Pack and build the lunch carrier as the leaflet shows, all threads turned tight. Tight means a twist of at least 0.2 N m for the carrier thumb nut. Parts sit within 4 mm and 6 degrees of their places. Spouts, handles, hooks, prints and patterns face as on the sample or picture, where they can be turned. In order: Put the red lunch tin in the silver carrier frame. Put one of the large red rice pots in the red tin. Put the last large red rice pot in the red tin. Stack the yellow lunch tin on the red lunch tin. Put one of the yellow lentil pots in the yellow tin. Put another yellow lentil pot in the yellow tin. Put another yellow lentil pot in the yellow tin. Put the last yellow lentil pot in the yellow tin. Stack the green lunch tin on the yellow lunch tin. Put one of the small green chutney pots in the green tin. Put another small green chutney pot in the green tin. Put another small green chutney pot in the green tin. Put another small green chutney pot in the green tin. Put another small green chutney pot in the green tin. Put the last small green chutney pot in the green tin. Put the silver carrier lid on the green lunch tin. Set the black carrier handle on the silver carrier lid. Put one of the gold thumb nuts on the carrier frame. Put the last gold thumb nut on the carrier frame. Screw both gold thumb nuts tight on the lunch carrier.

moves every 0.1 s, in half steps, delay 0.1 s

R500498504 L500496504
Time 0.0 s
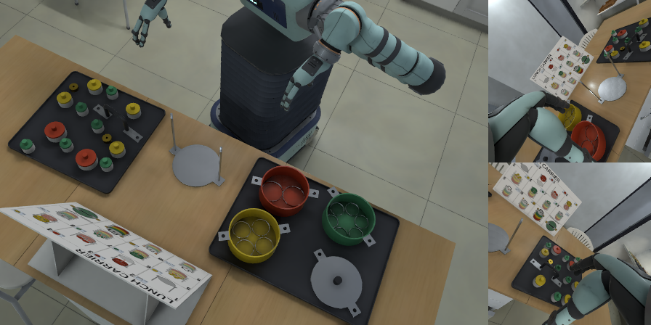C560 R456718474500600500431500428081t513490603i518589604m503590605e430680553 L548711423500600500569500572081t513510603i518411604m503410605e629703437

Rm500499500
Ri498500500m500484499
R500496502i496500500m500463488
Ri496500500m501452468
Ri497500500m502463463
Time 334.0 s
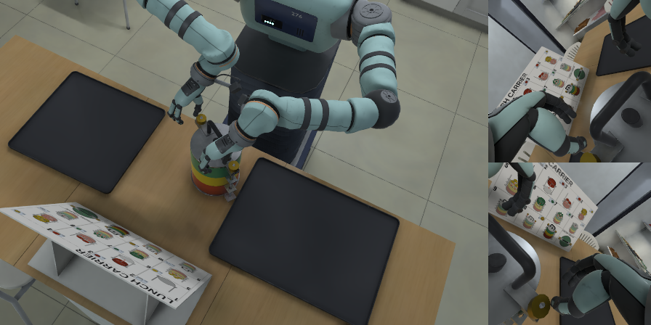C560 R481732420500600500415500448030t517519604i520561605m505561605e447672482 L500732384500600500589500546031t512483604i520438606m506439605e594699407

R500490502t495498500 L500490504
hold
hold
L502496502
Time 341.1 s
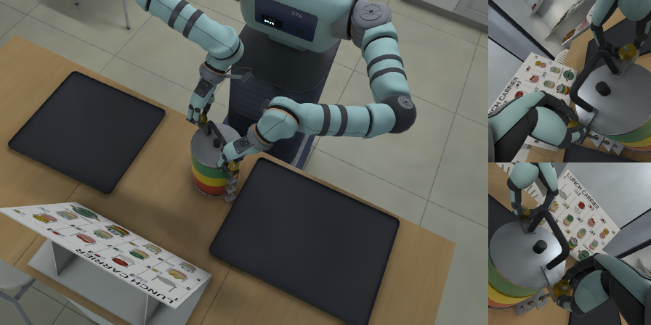C560 R490736421500600500434500425017t509525604i520556605m506554605e445676482 L510736387500600500595500532012t522471603i520448605m505445605e604703407

R502496500500522500500t503508498i499496499m500496499
R502496500500512500500t501499500i500501500m500501500 Lt497486495i498507498m500510496
R500496502500506500500t502499500i500502500 Lt499495499i500502499m500503499
Rt502499500i500503500m500502500 Lt500501500i501499500m500499500
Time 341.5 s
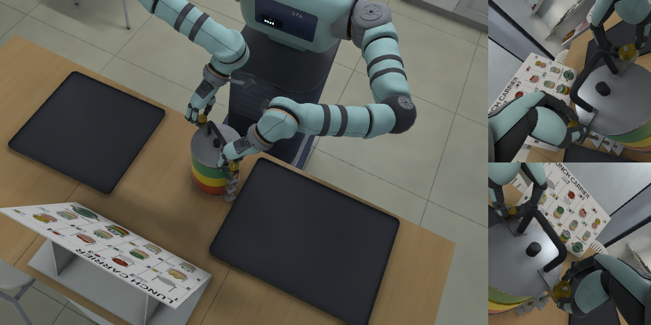C560 R490736421500600500424500435021t508523604i520557605m505555605e449675479 L510736387500600500595500532012t523471603i520448605m504445605e604703407

Rt502499500i500503500m500502500 Lt500501500i501499500m500499500
Rt501498500i500503500m500503500 Lt499502500i500499500m500498500
Rt501498500i500501500 Lt499502500i500498500m500498500
Ri500499500 Lt499503500i500497500m500497500
Lt499503500
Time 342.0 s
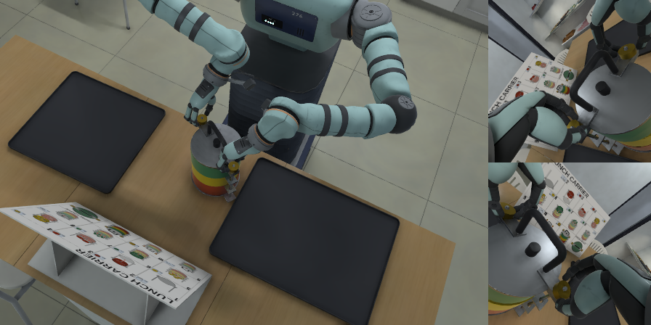C560 R490736421500600500424500435026t510520604i520560605m506558605e449674479 L511736386500600500595500532018t523473603i521445605m504441605e604703407

R502498502500494500500t502499500m500501500 L502498502500494500500m500499500
R502498502498482500500 L502498500500476500500t497503501i499499500m501501500
R500498504498468500500t502500501 L500496500500454500500t494504501i499499500
R500498504500452500500 L500496502500434500500i499499500
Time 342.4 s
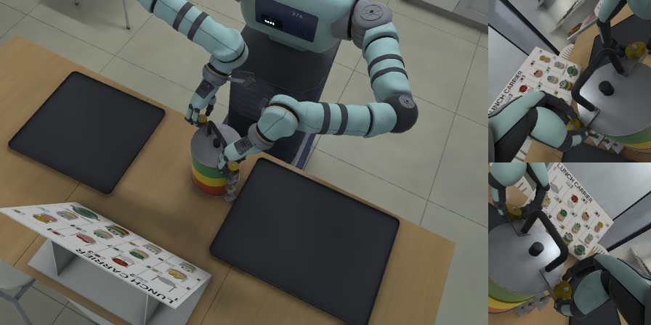C560 R490736421500600500430500428027t511519604i520559605m506559605e448675480 L511736386500600500590500544023t521476604i521442605m505440605e605702407

R500498504500442500500 L500496504500420500500
R500496504500440500500t501500500 L498496504500414500500
R498496502500444500500t501505500i500496500m500495500 L498496502498420500500t496496500i500501500m500504500
R500498502500454498500t501506500i499500500 L500496502498436500500m500505500
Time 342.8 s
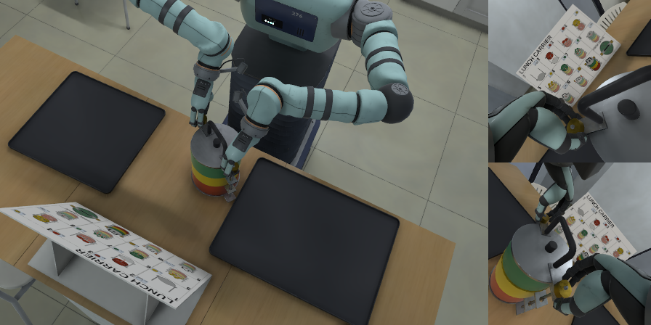C560 R490736421499600500467500406027t512520605i520559605m506559605e440678487 L510736386500600500550500587026t517479604i520441605m505441605e599694408

R502498502500470498500m500495500 L502496502500456502500m500501500
R502496502500486500500t501505499i499497500m500498499 L502496502500480502500t500492498i500505499m500504498
Rt501516495i499490498m499493497 L504498502500502500500t502480493i499511497m500510495
Rt502523491i499486496m499489495 L504498502500524500500t504473489i498514496m499514494
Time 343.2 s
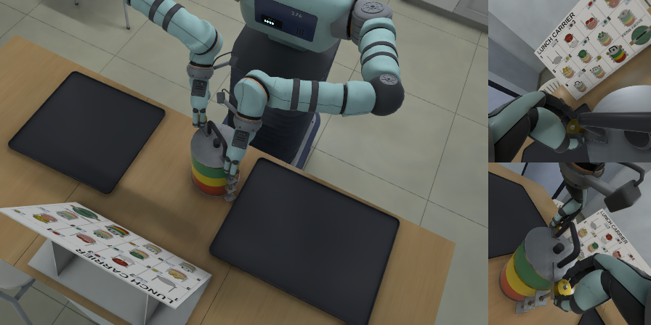C560 R489736421500600500486500401022t513523605i520559606m505556606e436680491 L510736386500600500526500597021t513477604i520444605m505442605e592689409

L504496500500540500500t503479492i498510497m499512496
Rt502522491i498486496m500488495 L506496501500548500500t502477491i498511496m500513495
Rt503525490i498485496m500487495 L504496498500550500500t501479492i499511497m501511496
Rt504528488i498483495m500486494 L504496498500552500500t499479492
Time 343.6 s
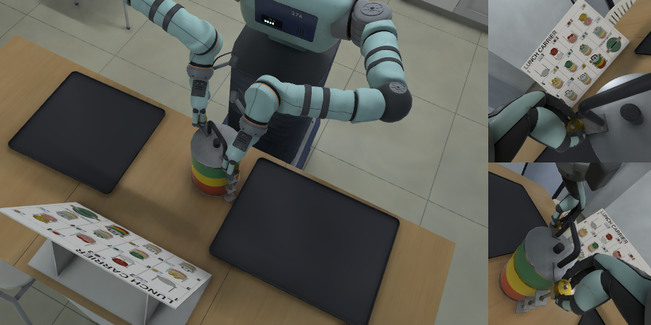C560 R489737421500600500485500401018t512525604i520557605m505555605e436681491 L511736386500600500553500585018t518475604i519444605m505444605e598693408

Rt505531486i498482494m500485493 L504496500500550500500t497476490i499513496m500511496e523520496
Rt504529487i497484495m500486494 L502496502500546500500t495473488i498515495m500512495
Rt504526489i497486495m500488495 L502496502500540500500t494471487i498517494m499513494
Rt504525490m499489495 L504496500500532500500t493472487
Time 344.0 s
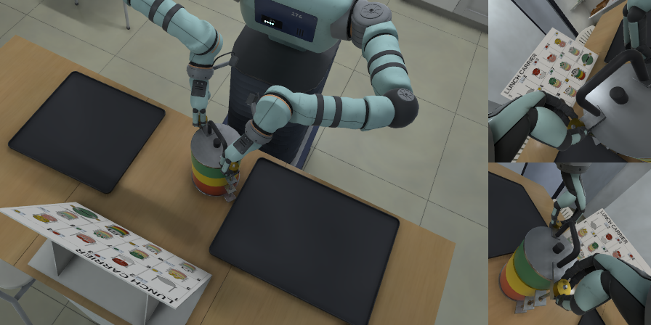C560 R489737421500600500485500401017t512525604i521557605m505554605e436681491 L511736386500600500580500560016t522474603i520445605m505445605e603697407

Rt503517494i498490497m499492497 L502496500500522500500t495483494i499509497m500508497
Rt503515495m500493497 Lt498498500i499502500m501501500
Lt499502500i500499500m501499500
Lt498503500i500499500m501498500
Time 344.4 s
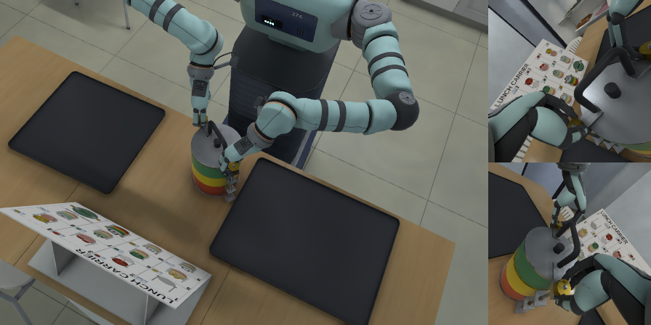C560 R490736421500600500485500401018t512525604i520557605m505554605e436681491 L511736385500600499587500550016t524473603i520444605m504445605e604699407

Rt503517494 Lt498503500i500498500m501497500
Rt503518494i498489497 Lt498503500
Rt503519494i498488497m499492497
Rt503520493 Lm500499500
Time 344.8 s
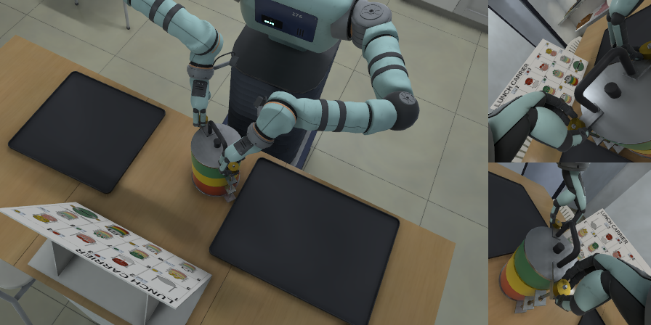C560 R490737421500600500485500401018t512525604i520557605m505554605e436681491 L511736385500600500587500550022t522477603i520442605m505442605e604699407

hold
L502496504
L499496506
Lm500501500
R502496502500508500500t504522492i498487496m500491496 L499498506t491499501i500505500m501504500
R504496502500528500500
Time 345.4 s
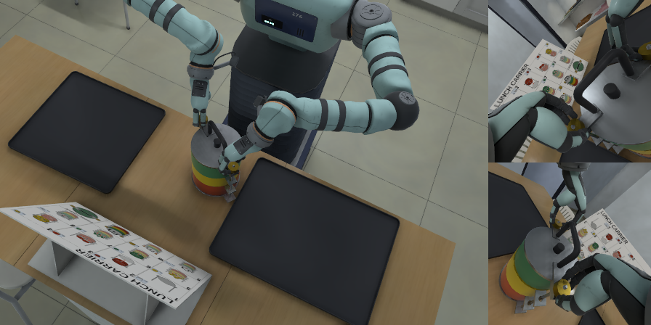C560 R490737421500600500485500401018t512525604i520557606m505554605e436681491 L511736386500600500587500550023t522477603i520441605m505441605e604699407

R504496500500544500500t504526490i498485495m500489495 Lt492498501i500505500m501499500
R504496500500550500500t506529487i498484494m500488494 Lt497498499i499502499m500502499
R504496500500550500500t508532486i497483494m500486494 Lt501484495i498507497m499508497
R504496498500548500500t509531485 Lt503477491i498511496m499513495
